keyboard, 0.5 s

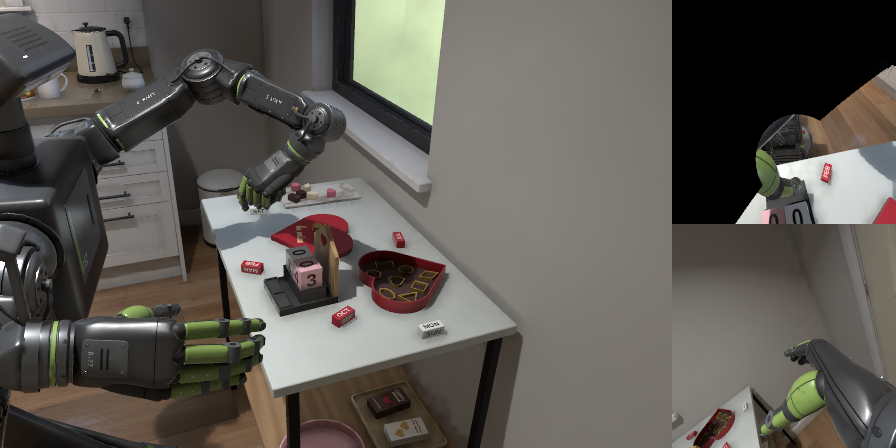R -128 365 458, 50 37 79, 87 -15 -48, 96, tips 15 -12 123, 21 106 124, 4 106 125, -13 107 122, -28 104 102. L -145 481 995, -16 91 38, 85 -6 52, 37, tips 15 -11 125, 15 -83 126, 6 -43 74, -10 -40 66, -21 -39 59. Base. Camera 709, 1 47 88, 100 -2 0

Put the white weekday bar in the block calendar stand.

R> a1 s1 L> s1 x1 B -40 -56 16.3
